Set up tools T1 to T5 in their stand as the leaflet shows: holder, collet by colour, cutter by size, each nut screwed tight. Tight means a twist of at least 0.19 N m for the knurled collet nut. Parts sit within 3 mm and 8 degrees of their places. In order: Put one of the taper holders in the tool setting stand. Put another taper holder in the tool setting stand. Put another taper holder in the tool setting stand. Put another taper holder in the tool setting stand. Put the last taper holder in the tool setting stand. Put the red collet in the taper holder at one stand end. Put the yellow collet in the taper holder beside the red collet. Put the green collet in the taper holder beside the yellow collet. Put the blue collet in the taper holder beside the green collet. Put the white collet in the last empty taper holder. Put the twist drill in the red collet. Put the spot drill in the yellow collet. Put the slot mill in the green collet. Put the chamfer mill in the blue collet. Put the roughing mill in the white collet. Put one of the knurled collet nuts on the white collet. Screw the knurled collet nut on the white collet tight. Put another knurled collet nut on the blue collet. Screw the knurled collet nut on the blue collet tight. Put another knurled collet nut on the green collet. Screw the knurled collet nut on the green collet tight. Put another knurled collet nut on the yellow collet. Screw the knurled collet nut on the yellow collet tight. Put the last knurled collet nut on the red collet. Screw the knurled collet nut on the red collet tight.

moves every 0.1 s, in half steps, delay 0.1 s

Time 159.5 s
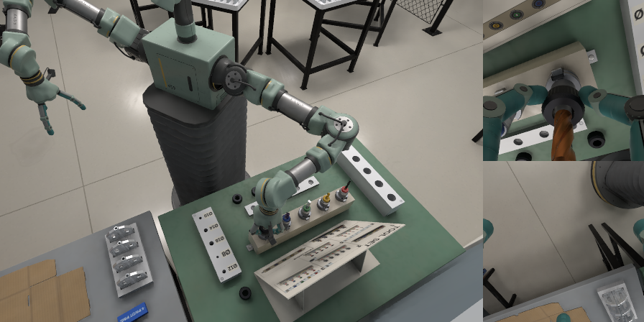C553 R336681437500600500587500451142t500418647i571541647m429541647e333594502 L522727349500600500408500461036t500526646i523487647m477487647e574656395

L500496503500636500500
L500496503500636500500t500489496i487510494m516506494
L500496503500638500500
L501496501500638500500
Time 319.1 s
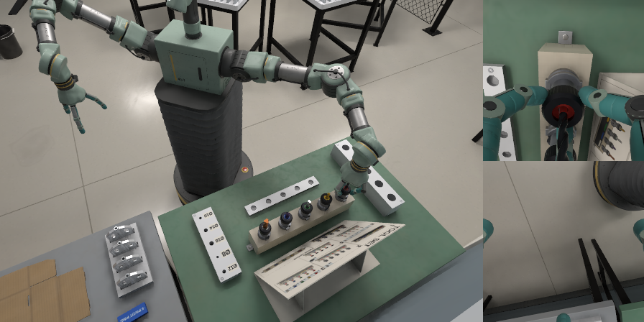C553 R344701457500600500595500468142t500418647i571541647m429541647e329614520 L599727387500600500574500433035t500525646i522487646m477488646e583654455

L500494506500636500500
L500496506500636500500
L500496506500636500500
L500494506500638500500
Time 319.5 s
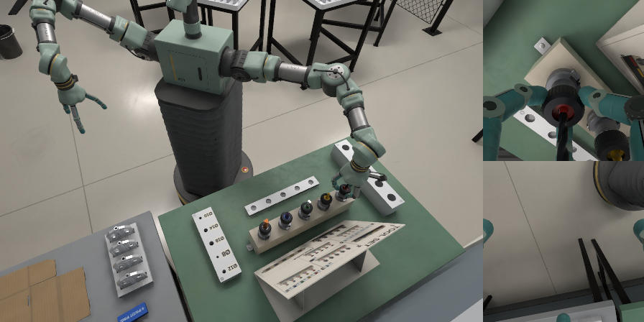C553 R344701457500600500595500468142t500418647i571541647m429541647e329614520 L599727387500600500501500400035t500525646i522487646m477488646e583654455

L500494506500638500500
L500494506500636500500e499498499
L499496504500636500500
L499496504500636500500
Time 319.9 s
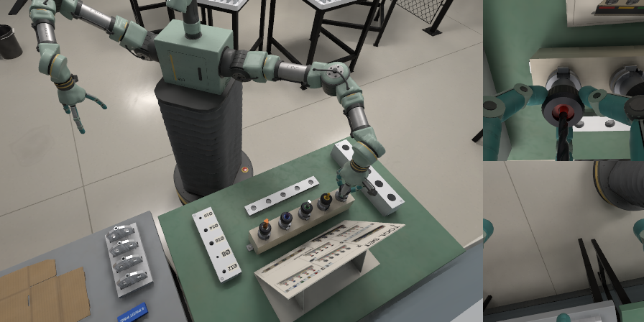C553 R344701457500600500595500468142t500418647i571541647m429541647e329614520 L599727388500600500427500432035t500525646i522487646m478488646e583653455

L499494504500636500500
L500494506500636500500
L500494503500628500500
L500494503500590500500
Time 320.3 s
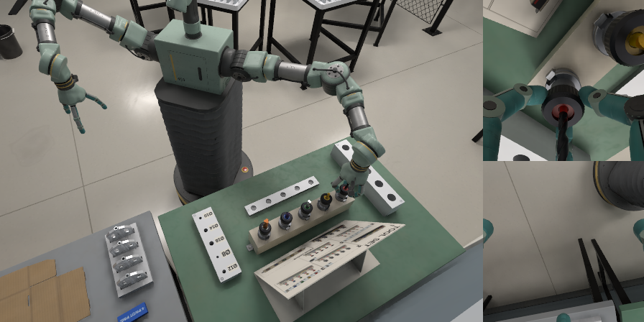C553 R344701457500600500595500468142t500418647i571541647m429541647e329614520 L599727388500600500400500507035t500525646i523487646m478488646e582652455

L499494504500548500500
hold
hold
hold
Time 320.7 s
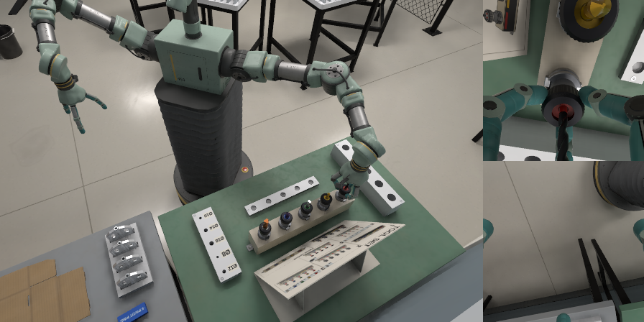C553 R344701457500600500595500468142t500418647i571541647m429541647e329614520 L599727388500600500407500536035t500525646i523487646m478488646e582652455

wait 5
L499494504500498500500t500495498i493504497m508502497
L499494504500492500500t500501500i499500500m501500500e500506497
L499494504500474500500t500502500i501499500m499499500
L499494504499452499500t500502500i502499500m498499500
